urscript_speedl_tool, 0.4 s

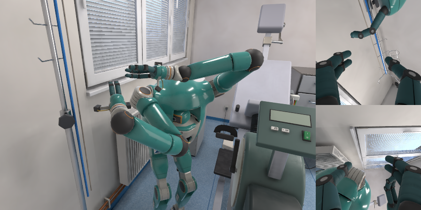R -180 235 711, -32 -7 95, 0 -100 -8, 78, tips 0 -48 145, 12 47 146, -12 47 146. L -107 130 713, -96 -10 -28, 30 -38 -87, 79, tips 0 49 146, 12 -48 147, -12 -48 147. Camera 1433, 1 36 93, 100 -1 0

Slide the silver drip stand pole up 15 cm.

speedl(in_tool([0.126, -0.112, -0.175, -0.68, 0.50, 0.00]), a=5) # right
rq_move(97) # right
set_thumb([0.000, 0.000, 0.000]) # right
set_index([0.000, 0.000, 0.000]) # right
set_middle([0.000, 0.000, 0.000]) # right
speedl(in_tool([0.138, -0.004, 0.195, -0.30, 0.10, -0.49]), a=5) # left
rq_move(94) # left
set_thumb([0.000, 0.000, 0.000]) # left
set_index([0.000, 0.000, 0.000]) # left
set_middle([0.000, 0.000, 0.000]) # left
